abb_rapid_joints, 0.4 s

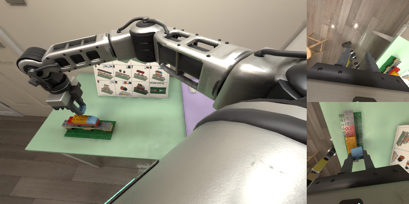R joints 85 3 -95 69 -93 84 10, 481 32 153, 0 -1 -100, 83 -56 0, 30. L joints 67 102 -63 128 96 -91 89, 279 400 246, 0 0 -100, 88 -48 0, 46. Torso joints 430. Base. Head -37 53. Camera 99 -45 535, 48 -37 -80, -60 -80 0
T_ROB_R: MoveAbsJ [84.8,3.2,-94.6,68.7,-93.0,84.2,10.1], vmax, fine, tool0;
T_ROB_R: g_MoveTo 30.3;
T_ROB_L: MoveAbsJ [66.9,101.6,-62.7,128.5,96.2,-90.6,89.2], vmax, fine, tool0;
T_ROB_L: g_MoveTo 46.3;
Set_torso [429.8];
Set_base [0.0,0.0,0.0];
Set_head [-37.2,52.7];

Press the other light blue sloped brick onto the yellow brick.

T_ROB_R: MoveAbsJ [83.2,-11.5,-94.2,45.7,-92.9,83.3,8.9], vmax, fine, tool0;
T_ROB_R: g_MoveTo 0.3;
Set_base [-0.2,0.0,0.0];
